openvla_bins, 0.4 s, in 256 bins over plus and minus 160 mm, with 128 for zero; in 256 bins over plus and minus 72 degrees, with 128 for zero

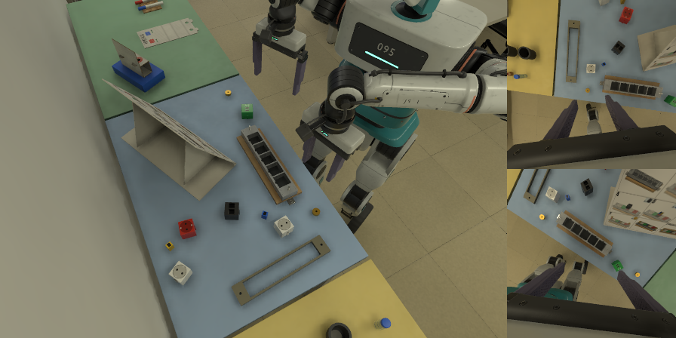R 69 -266 922, 0 53 85, -79 -51 32, 128. L 162 -7 768, 0 53 85, -69 -62 38, 67. Base. Camera 947, 1 -53 -85

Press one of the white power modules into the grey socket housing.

128 128 128 128 128 128 255 101 183 181 128 132 134 133 128 128 128
